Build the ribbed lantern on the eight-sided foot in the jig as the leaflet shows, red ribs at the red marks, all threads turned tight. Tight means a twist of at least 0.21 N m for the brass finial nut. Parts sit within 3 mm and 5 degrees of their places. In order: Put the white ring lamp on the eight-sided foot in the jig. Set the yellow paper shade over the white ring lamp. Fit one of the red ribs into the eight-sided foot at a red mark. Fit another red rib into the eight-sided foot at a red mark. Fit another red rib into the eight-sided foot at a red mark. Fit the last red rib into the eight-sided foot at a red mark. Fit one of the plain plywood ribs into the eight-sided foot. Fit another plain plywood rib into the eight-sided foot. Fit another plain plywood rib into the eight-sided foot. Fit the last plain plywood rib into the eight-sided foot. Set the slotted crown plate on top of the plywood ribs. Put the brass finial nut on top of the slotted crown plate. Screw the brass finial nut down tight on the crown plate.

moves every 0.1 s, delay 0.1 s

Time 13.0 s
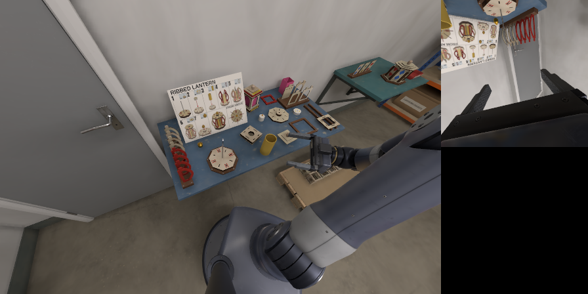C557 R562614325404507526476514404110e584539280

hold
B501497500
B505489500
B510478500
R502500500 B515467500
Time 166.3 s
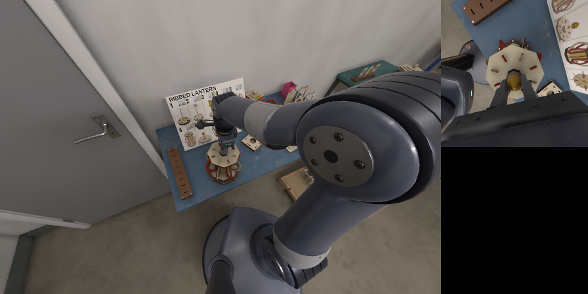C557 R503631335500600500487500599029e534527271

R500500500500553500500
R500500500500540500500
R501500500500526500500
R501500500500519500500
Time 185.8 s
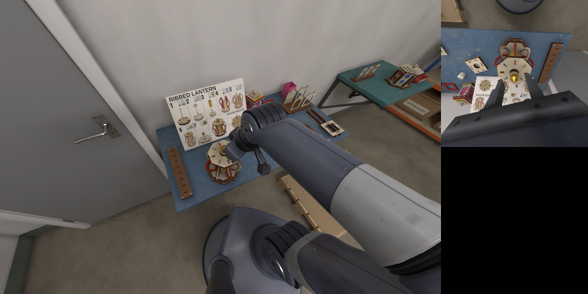C557 R511608317485594530426510433046e556526227

done
